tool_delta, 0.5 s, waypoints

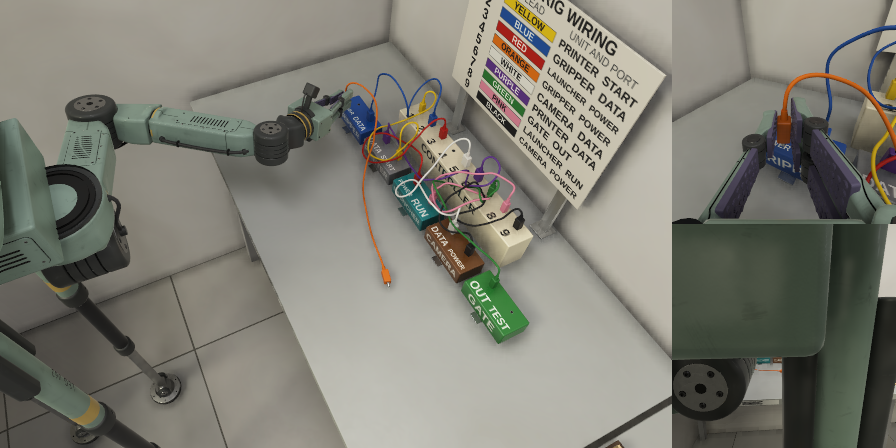R 12 785 901, 58 22 79, 81 0 -59, 13. Base. Camera 896, 0 82 57, 100 0 0

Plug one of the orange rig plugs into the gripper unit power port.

R489501553500501500487 B500500500
